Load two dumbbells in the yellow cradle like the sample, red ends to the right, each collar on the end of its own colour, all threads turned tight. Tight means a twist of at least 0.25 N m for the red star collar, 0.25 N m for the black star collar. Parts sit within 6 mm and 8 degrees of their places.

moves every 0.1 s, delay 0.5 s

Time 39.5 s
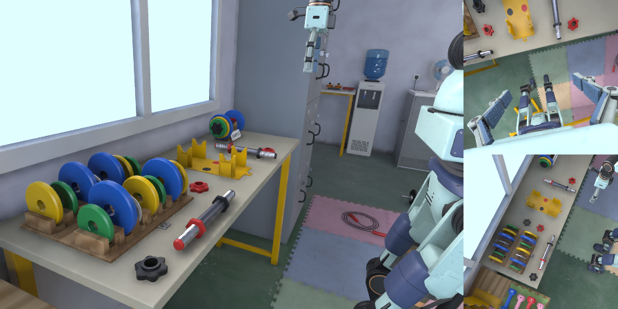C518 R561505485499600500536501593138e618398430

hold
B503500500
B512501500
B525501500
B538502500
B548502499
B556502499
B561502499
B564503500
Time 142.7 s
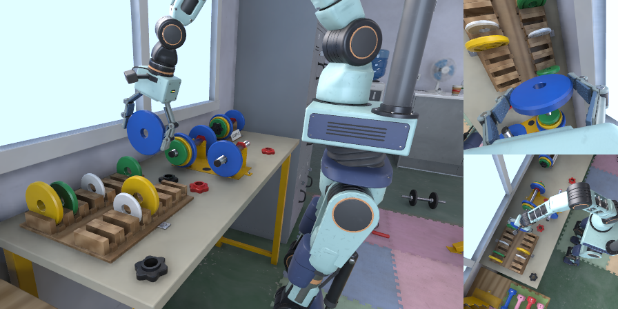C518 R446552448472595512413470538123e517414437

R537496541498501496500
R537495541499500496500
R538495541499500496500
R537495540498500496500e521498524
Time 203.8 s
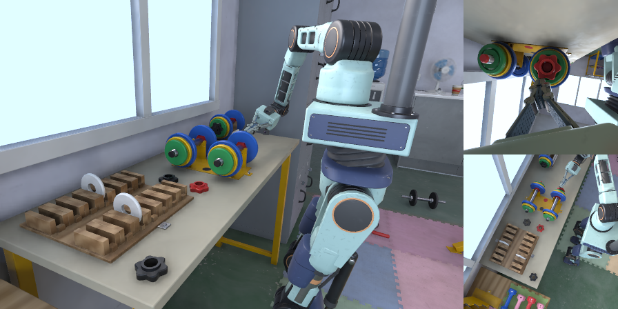C518 R516566531440525424578540452000e563478533

R522522489509490495500
R527513487505487497500
R529502487501486498500
R528491487497487500500
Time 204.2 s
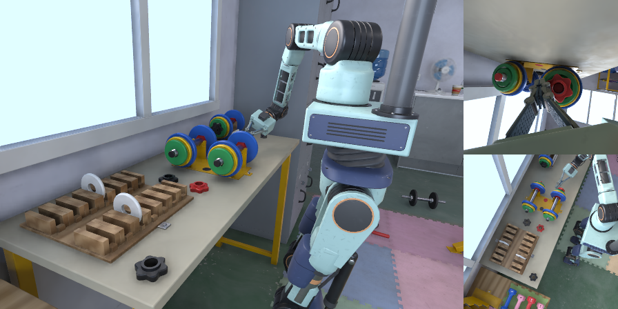C518 R511578532438541433578541453000e559476532

R522479489492489502500
R514473492489492504500
R506470495487496505500
R498468498487501505500
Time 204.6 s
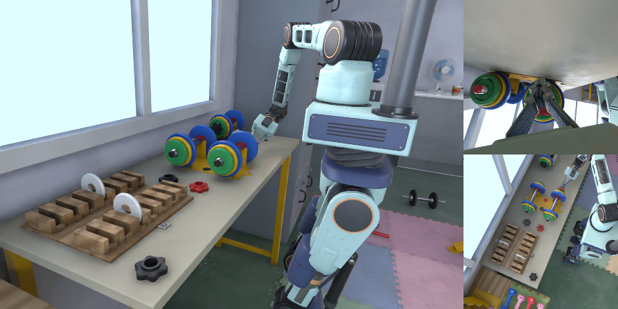C518 R521585528453550428587540471000e557476532

R487471503488506504500
R480478507490508503500
R485488505494506502500
R494496502
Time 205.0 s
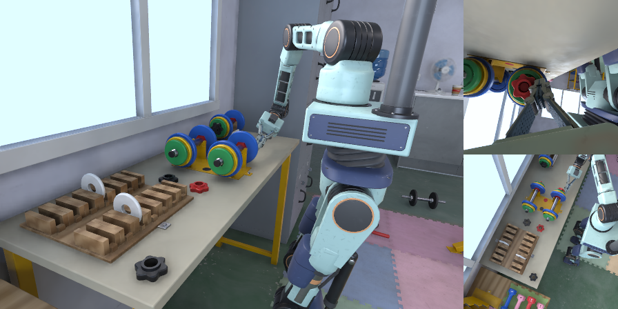C518 R529575524460537416588541475000e559478532

hold
hold
R488500506500506500500
R476501511500512499500
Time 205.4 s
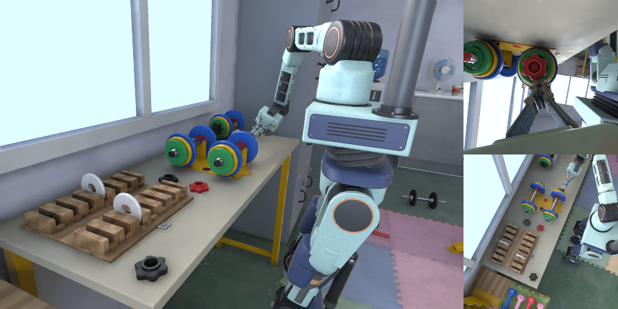C518 R523565526451524416583540463000e561479533

R474510512503513497500
R478520510507511496500
R485528507511508495500
R493530504512504494500
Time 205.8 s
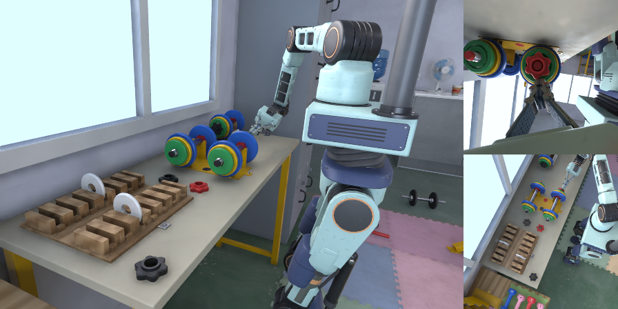C518 R521565527448523418582541459000e561479533

R503529498512498493500
R513527493511494494500
R523521488508490495500
R528512487505487497500
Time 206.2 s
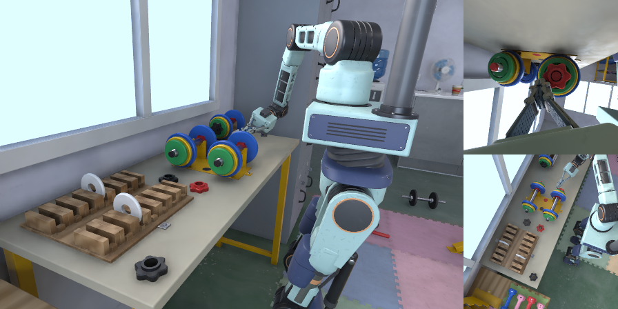C518 R511572531437533430577541450000e561477532

R528500487500486499500e493502499
R527490487496487500500
R521479489492489502500
R513473492489492504500
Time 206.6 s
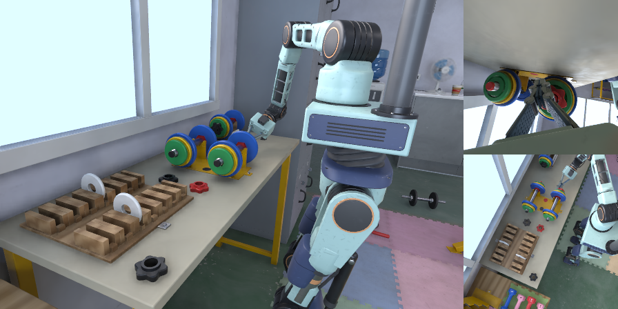C518 R515584529445548432583541462000e557475532

R505470496487497505500
R498468499487501505500
R487471503489506505500
R477479508491510503500
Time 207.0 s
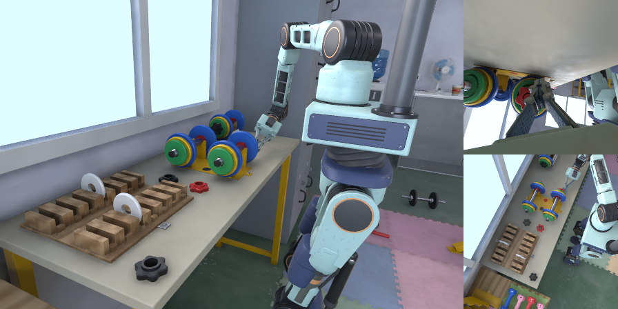C518 R526581524458545421589540476000e556476532

R472489512494513501500
R471498513498514500500
R474510512503513498500
R479521510507511496500
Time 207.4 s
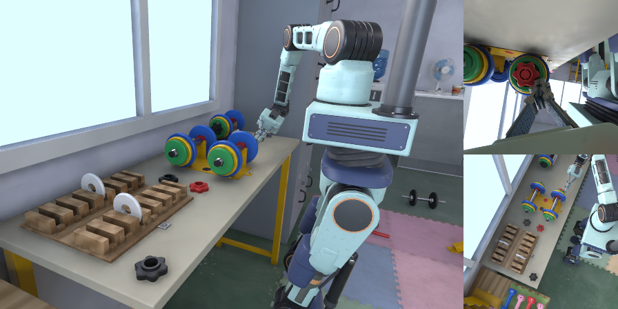C518 R526568523455528415586541469000e559477532

R486528506510507494500
R493531503512503494500
R504529497512498494500
R514526492511494494500
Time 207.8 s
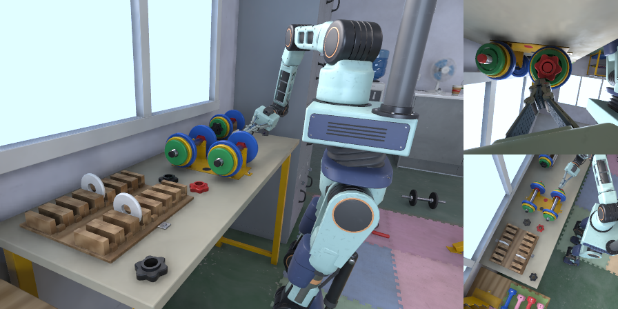C518 R514567529440525424578540452000e560477532

R524520488508490495500
R528511487505487497500
R529500487500486499500
R527489488496487501500
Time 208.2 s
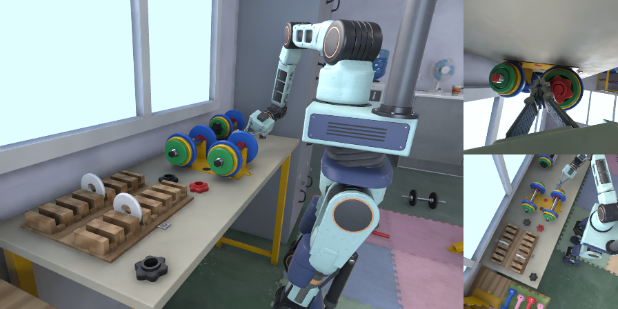C518 R510579530439542433579541454000e557475532

R521478490492489506500e500507501
R513473493490492509500e505509502
R505471496489497511500
R497468499489502512500
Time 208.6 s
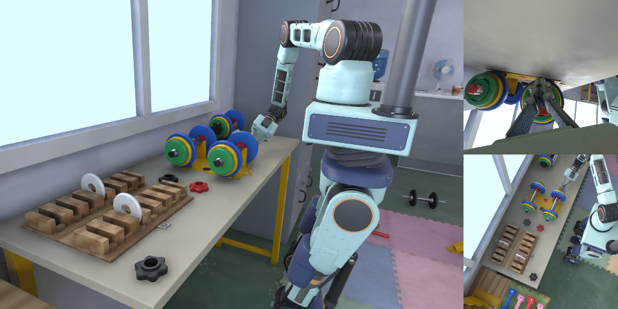C518 R521585525453550427587540471000e555475531

R486471504491507512500
R478480509494510511500
R476490511497511508500
R480495510499510505500
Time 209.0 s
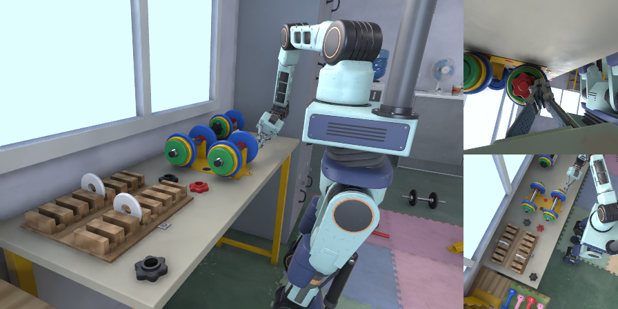C518 R528575522457535417585546476000e558477532

R493493503500504502500
R508490497500498499500
R515495494504498500500
R516503494509500502526
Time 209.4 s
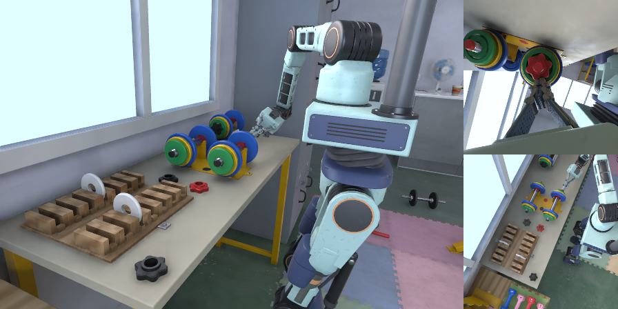C518 R520566525443520420573556461000e563479533

R516509495512501503500
R513510496512501502540
R508506498508501501540
R503502499503500500540
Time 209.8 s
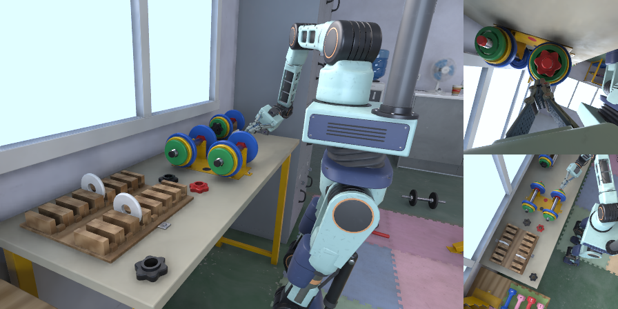C518 R521563525441521422572558461000e564475533

R500500500500500500538
hold
hold
hold
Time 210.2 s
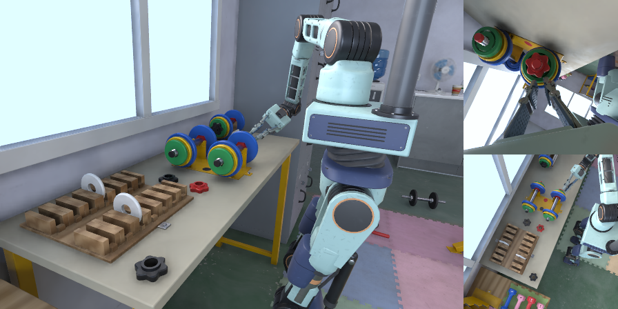C518 R527566523439530427569566469030e568468532

hold
hold
hold
R492508504499500496500
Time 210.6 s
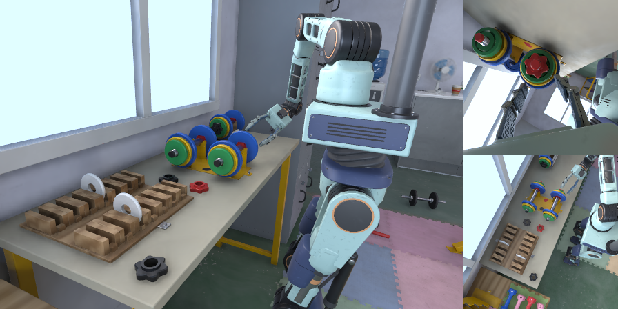C518 R527566523439530427569566469068e568468532

R485517507497500493500
R483521507497500494500
R486520506499500497500
R492512503
R497504501
hold
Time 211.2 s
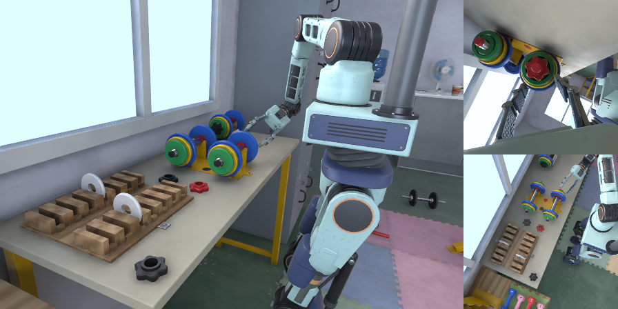C518 R523570525440532426572561468068e565472532

R500500500500500500467
hold
hold
hold
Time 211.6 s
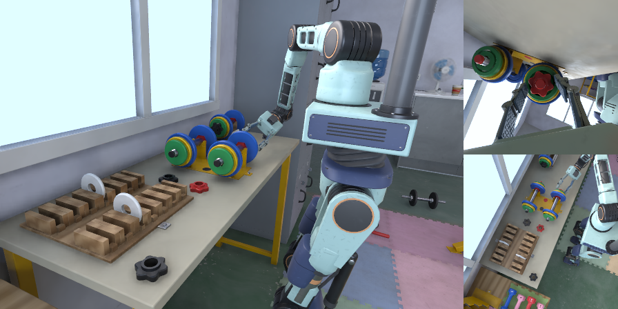C518 R519575526441533426574559467068e563477533

hold
hold
R500500500500500499500
R500500500498500496500
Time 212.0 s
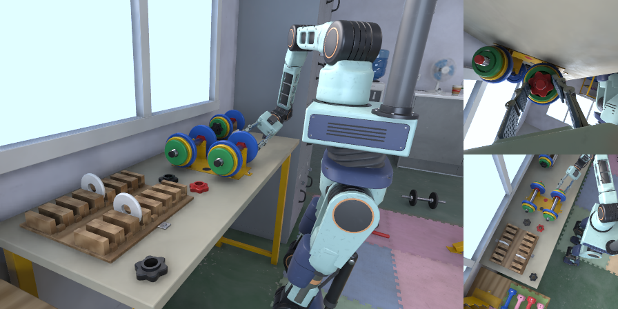C518 R519575526441533426574559467053e562478533

R500500500497500492500
R499500500495500488500
R499499501494500486500
R499499501493500485500
R499499501493500484500
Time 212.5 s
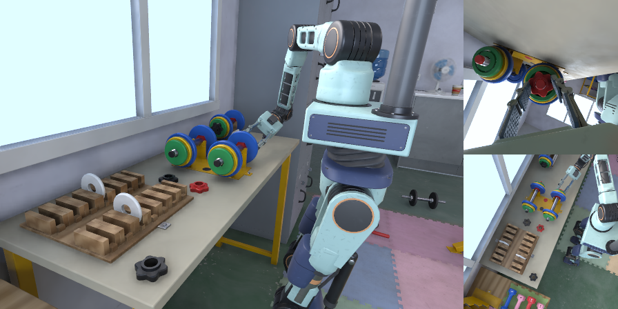C518 R519575526441533426574558467052e562477533

R499500501494499485500
R499500501494499485500
R499500501493500485500
R500500501493500483500
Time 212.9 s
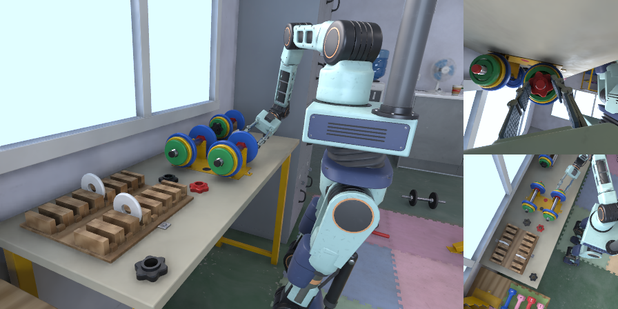C518 R519575526448537423583541463052e556476532

R501500500494500485500
R501501500495499489500
R501501500496499493500
hold
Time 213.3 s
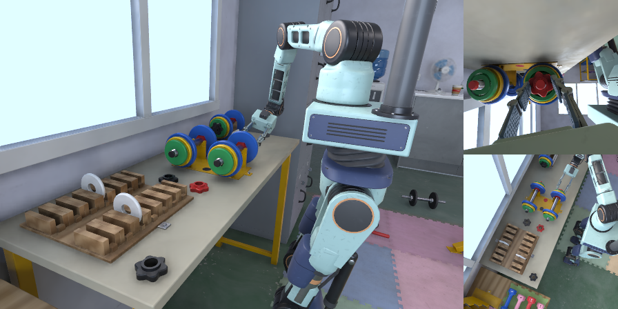C518 R519575526456540420590519460052e550477530

hold
hold
hold
R502501500499499498518
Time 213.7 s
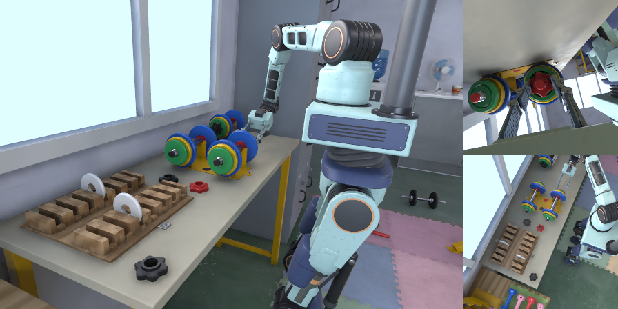C518 R518574527462541417591502459052e547478530

hold
hold
R499500499
hold
hold
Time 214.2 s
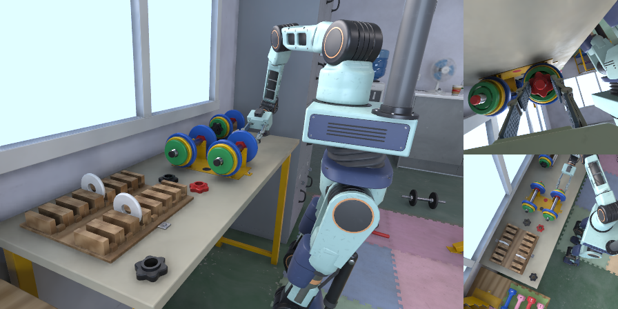C518 R518575527463541417591500459055e547478530

hold
hold
hold
R503496504
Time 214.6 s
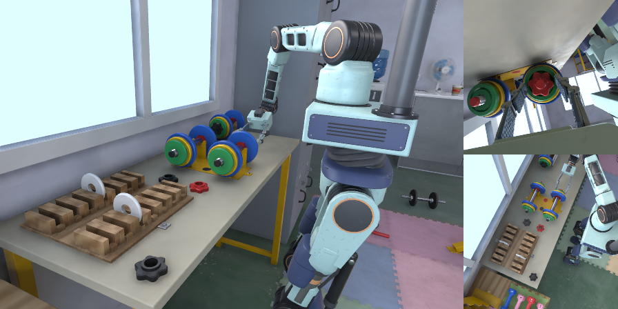C518 R518575526464541416592499460070e547479530

R506489508
R506475510
R502462506501500499503
R493456496506500497500e487446485
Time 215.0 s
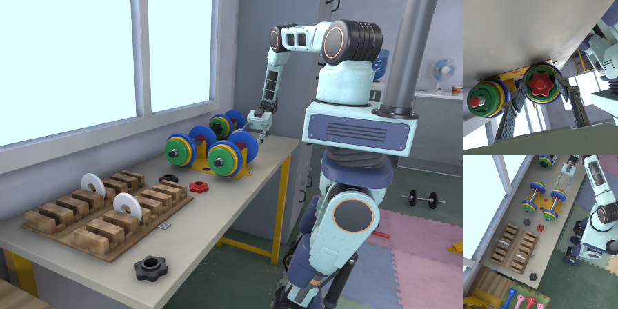C518 R518575526464541416592499460070e547479530

R483459484510500495500
R475469476514500493500
R473483472516499492500
R471493471517499492500
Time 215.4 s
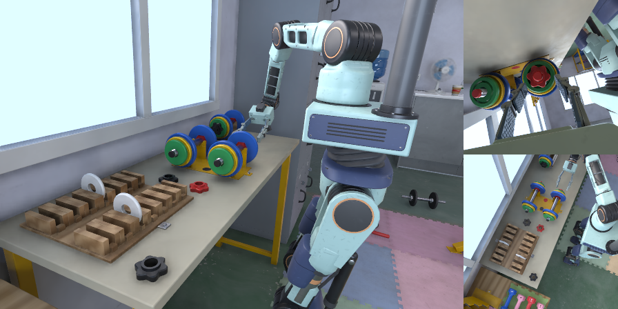C518 R520565530464542416592498460071e548471529

R470498471517499491500
R470501471517500491500
R471501472517500492505
R471501472517500492500
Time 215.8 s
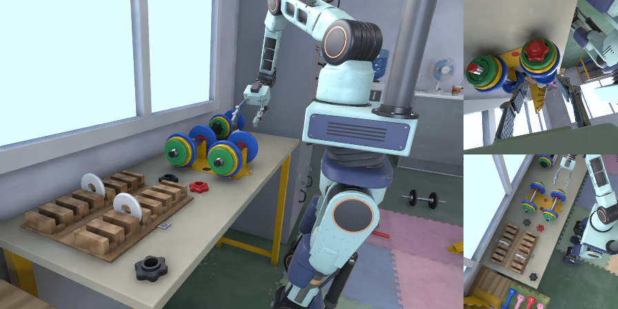C518 R511552520468560427591498459073e538443515

R471501472518500492500
R470502471518500492500
R471501472517500492500
R470501472517500492500
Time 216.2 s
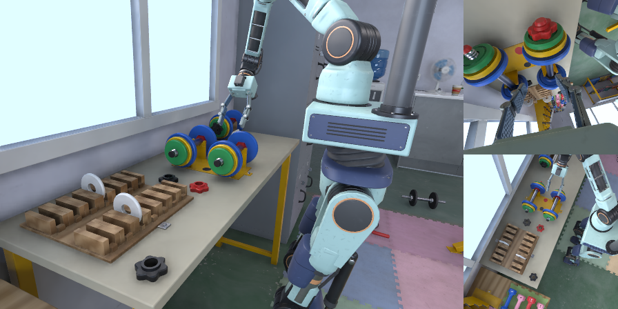C518 R498552508478580445591497458074e529426495

R471502472518500492500
R470502471518500492500
R469501471518500493500
R469501471518500493500
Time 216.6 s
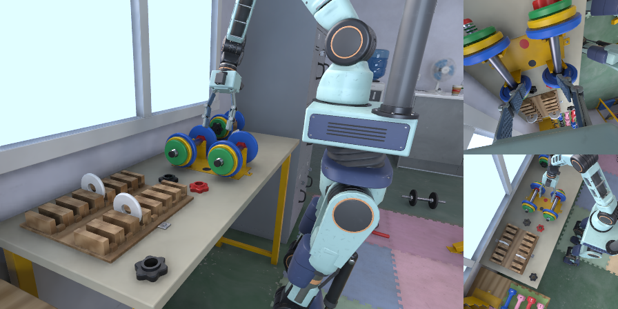C518 R485552495489594468590496457078e522417473

R470502471518500492500
R470504471518500493500
R470509471518501493500
R472520473517501493500
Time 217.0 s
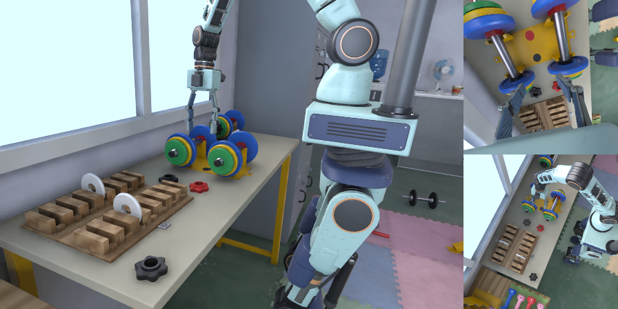C518 R472553483500600494590497456078e515417450

R475532475515500494500
R483541483510500496500
R491542491506500499500
R497532497502500500500
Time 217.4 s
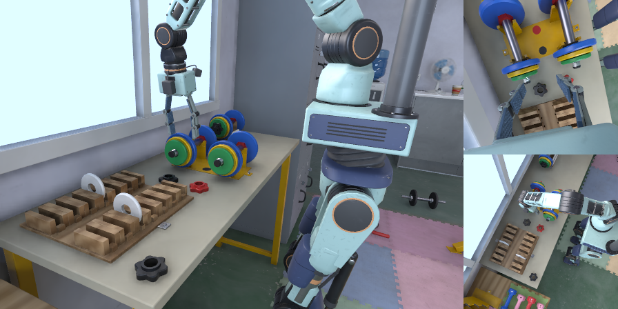C518 R460555470512597520589498455078e506428423

R500518499
R500508500
R501505500
R500503500
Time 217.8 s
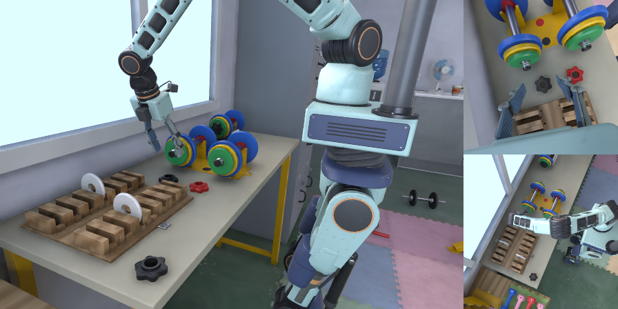C518 R452571463519591536589499454078e497449409

hold
hold
hold
hold
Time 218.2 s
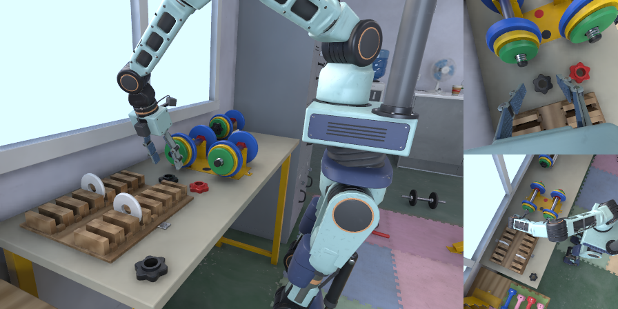C518 R451576462519591536589500454078e496453409

R500505500
R500511499
R500519499501500500500
R500524499
R501522499
R501515500
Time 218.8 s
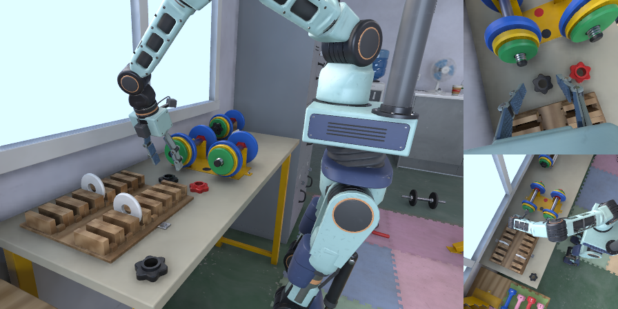C518 R451577462519592536589500454078e495454409

R500507500
hold
hold
R500499500500500500460
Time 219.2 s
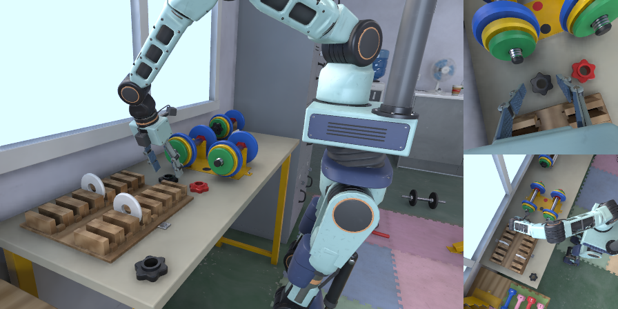C518 R452585462519591537589500454078e493461409

R500500500500500500460
R500500500500500500460
R500500500500500500463
hold
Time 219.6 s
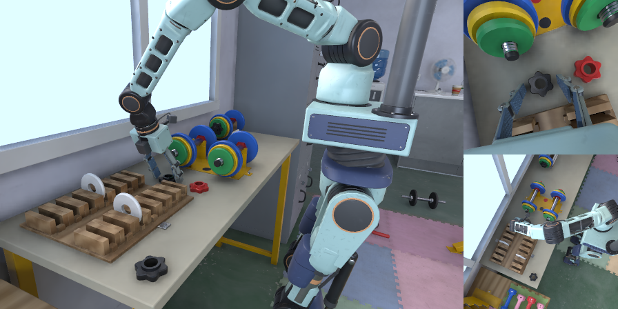C518 R452588462519591537589500454078e493462409

hold
hold
hold
R500494500
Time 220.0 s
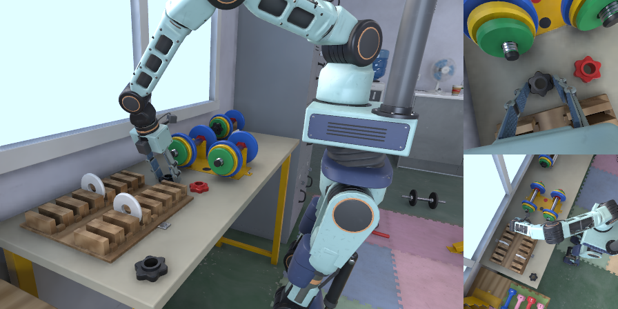C518 R452588462519591537589500454053e493462409

R500488500500498499500
R499488500500488495500
R499492501501478489500
R498494502502473486500
R498495503502471484500
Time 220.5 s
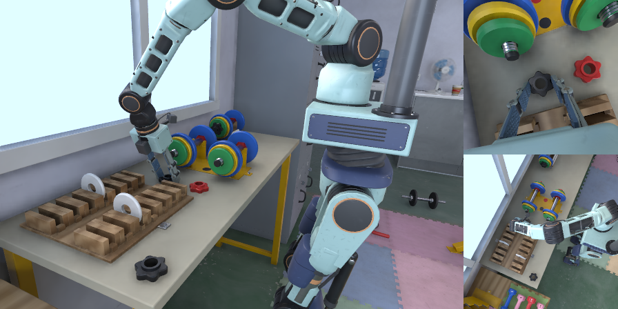C518 R452588462519591537589500454053e493461409

R498496503502471483500
R499497502502472482500
R498496502502473481500
R498496503501474481500
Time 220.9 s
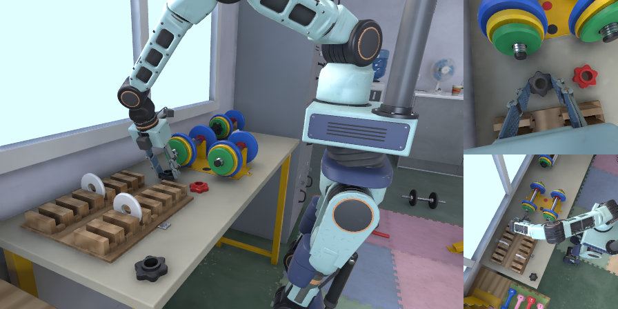C518 R451584462520589542596490475053e494460408

R498496503501474480500
R499496503501474479500
R499496502501475478500
R499496502501476478500
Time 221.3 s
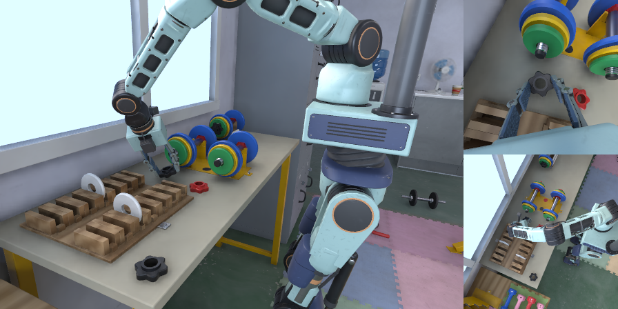C518 R451582463521582553592465517053e493463406

R498496502501477477500
R498496503501477476500
R498497503501478475500
R499496502501479474500
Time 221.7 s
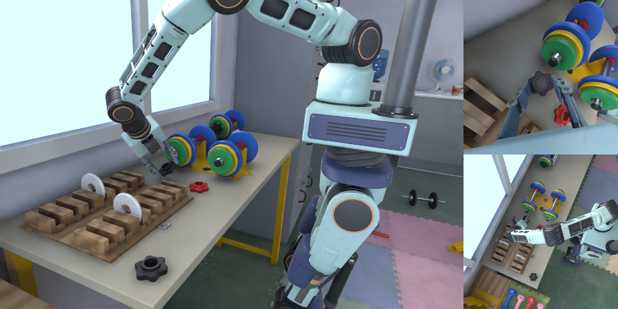C518 R450580465523574563564440548053e493466406

R499496502501480474500
R498496502500480473500
R498496502500481472500
R498496503501482472500
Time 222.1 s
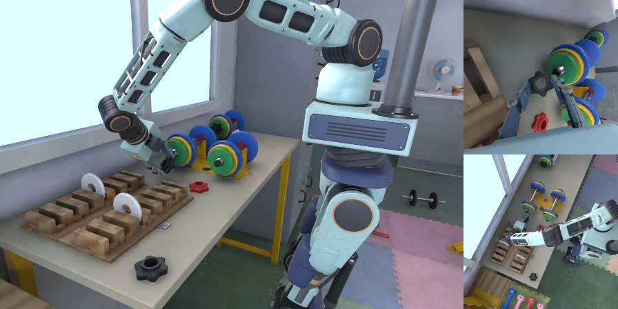C518 R449579466523565572520424562052e492470407

R498496502501483472500
R499496502500484471500
R499496502500485472500
R499497503501487474500
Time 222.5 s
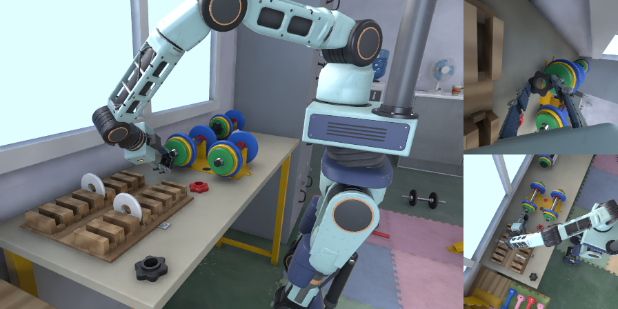C518 R448577467524555580470426560052e490475408

R501498505501492483500
R502499507500496492500
R503499506
R501499503500500499500
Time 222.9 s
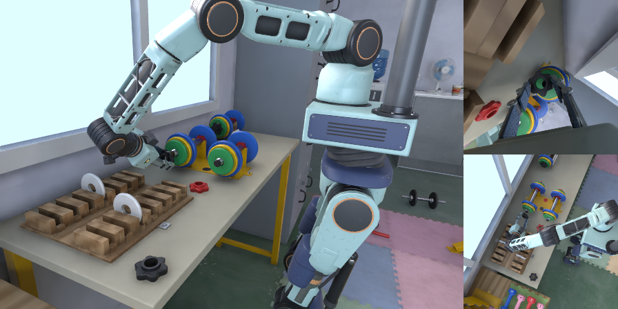C518 R448575468525544586428449547052e489480409

hold
R500500501
hold
hold
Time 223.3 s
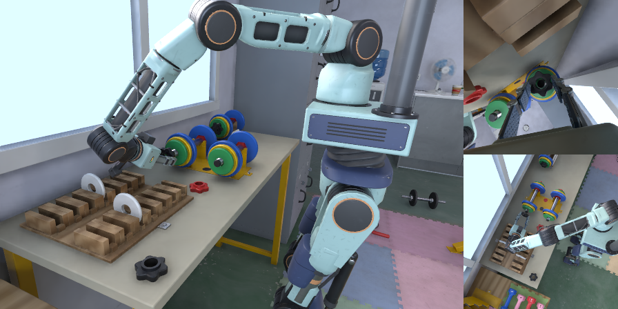C518 R448575470524539589414466538052e489481410

hold
R502500501500499500500
R504501504
R505501506
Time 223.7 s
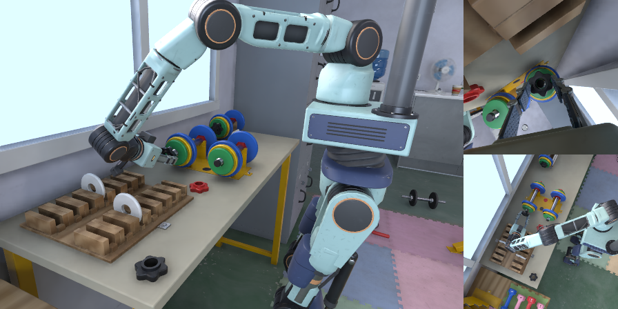C518 R448575471525539589414466539052e489482410

R504500506
R503499506
R503500505500500501500
R502500504502500505500
R503500504504500509500
